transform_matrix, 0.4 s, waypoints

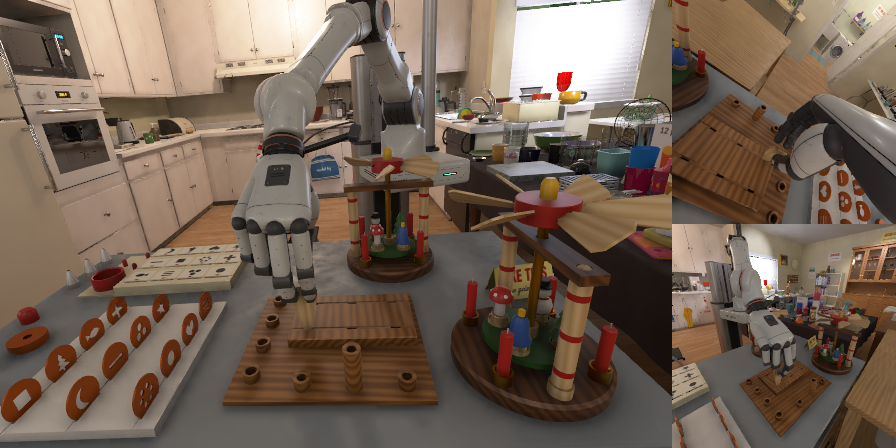R 700 -448 111, -1 0 -100, 95 -30 -1, 20, tips 21 46 177, 34 87 178, 9 87 178, -14 57 94, -30 55 85. Base. Camera 1154 -481 371, -92 19 -35, 23 97 -8
matrix: 0.299 0.954 -0.006 0.700 0.954 -0.299 0.000 -0.448 -0.002 -0.006 -1.000 0.111; gripper: 0.020; thumb: 0.021 0.046 0.177; index: 0.034 0.087 0.178; middle: 0.009 0.087 0.178; ring: -0.014 0.057 0.094; little: -0.030 0.055 0.085
base: 0.000 0.000 0.000

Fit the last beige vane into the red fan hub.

matrix: 0.301 0.954 -0.002 0.701 0.954 -0.301 -0.001 -0.449 -0.001 -0.001 -1.000 0.099; ring: -0.014 0.058 0.093; little: -0.030 0.055 0.084
